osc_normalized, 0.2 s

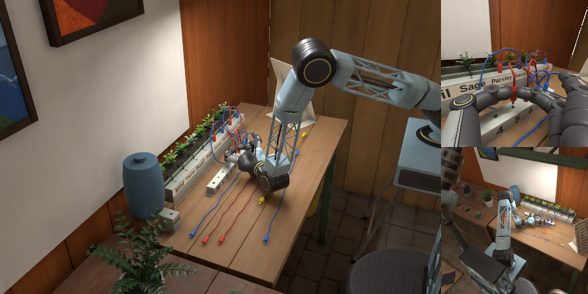R 787 84 877, 82 -57 -2, -57 -82 -1, 4, tips 0 -16 157, 30 95 176, 0 11 160, -30 95 177. Base. Camera 168 1403 1750, 40 -76 -51, -90 -44 -3

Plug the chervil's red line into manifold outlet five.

[-0.001, -0.003, 0.000, 0.000, 0.000, 0.000, 1.00, 0.000, 0.000, 0.000, 0.000, -0.008, 0.006, 0.000, -0.006, -0.003, 0.000, 0.000, 0.000, 0.000, 0.000, 0.000]
